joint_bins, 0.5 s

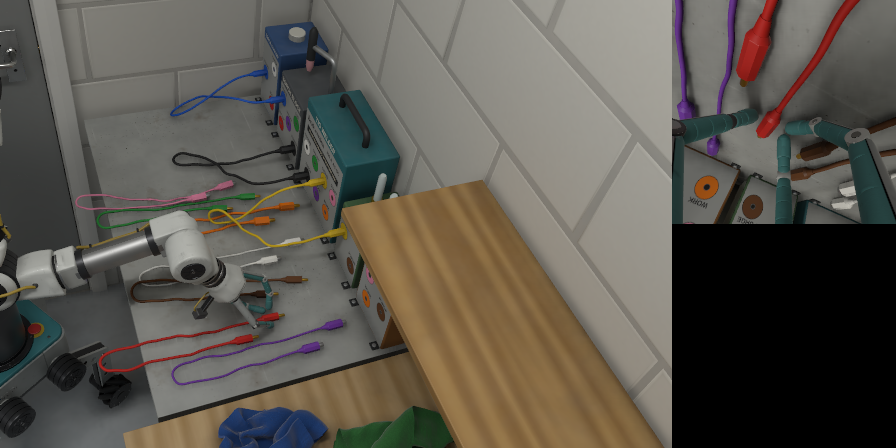R joints -17 8 41 112 18 -69 -89, 315 -639 15, 46 -32 -82, 58 82 1, 24, tips 0 -38 199, 8 4 200, -7 4 199. Torso joints 482. Base. Camera -438 -1157 1372, 59 30 -75, 58 -81 13

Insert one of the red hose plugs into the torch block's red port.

130 127 130 128 128 126 125 38 128 130 128 130 129 129 130 127 128 127 128 128 128
